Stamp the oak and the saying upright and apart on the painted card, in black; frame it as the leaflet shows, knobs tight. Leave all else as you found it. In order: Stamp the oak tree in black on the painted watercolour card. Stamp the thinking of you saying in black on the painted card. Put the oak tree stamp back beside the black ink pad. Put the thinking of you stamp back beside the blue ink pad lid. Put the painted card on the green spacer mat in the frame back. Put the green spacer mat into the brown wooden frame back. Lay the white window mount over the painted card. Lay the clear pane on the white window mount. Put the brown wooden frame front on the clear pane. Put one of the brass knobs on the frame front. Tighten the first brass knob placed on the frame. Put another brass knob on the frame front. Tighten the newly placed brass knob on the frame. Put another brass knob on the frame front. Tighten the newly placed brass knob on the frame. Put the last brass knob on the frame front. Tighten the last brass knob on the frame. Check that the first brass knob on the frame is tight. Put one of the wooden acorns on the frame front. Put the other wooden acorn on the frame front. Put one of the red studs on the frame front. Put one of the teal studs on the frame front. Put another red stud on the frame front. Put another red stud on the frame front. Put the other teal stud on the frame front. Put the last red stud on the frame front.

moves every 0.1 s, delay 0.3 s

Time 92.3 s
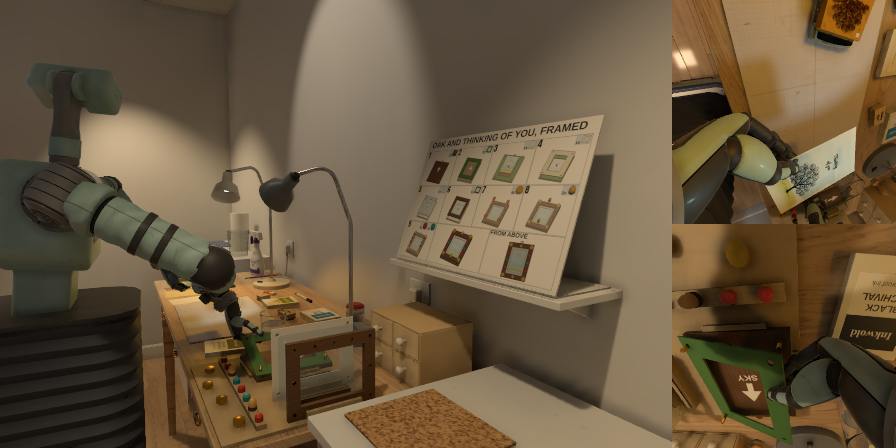C505 R449595513591522465486596524006t513530605i518549606m503550605e436540460 L381576585591508460507400496000t512466604i517457605m503457605e295500625

hold
hold
hold
R499499498500500501500
R500498498499498507500
R501498498497497514500
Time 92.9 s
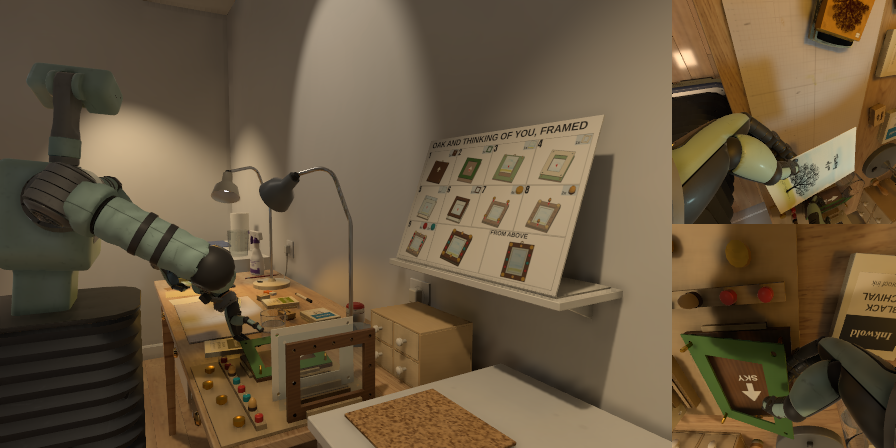C505 R449595513591522465486596524026t512520604i518559605m504559605e436540460 L381576585591508460507400496000t512466604i517457605m503457605e295500625

R502499498498496517500
R502500498500496517500
R503501498501497517500
R503503498502498517500
R502504498503499517500
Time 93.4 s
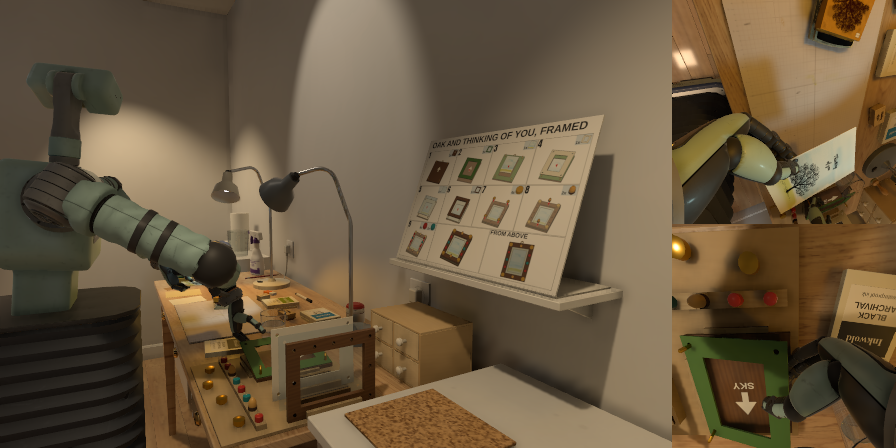C505 R450596512585543469462590520026t512520604i518559605m504559605e438537456 L381576585591508460507400496000t512466604i517457605m503457605e295500625

R502504499504499517500
R502504502506499517500
R502504505507500517500
R500503508506500513500
R498501510504500509500
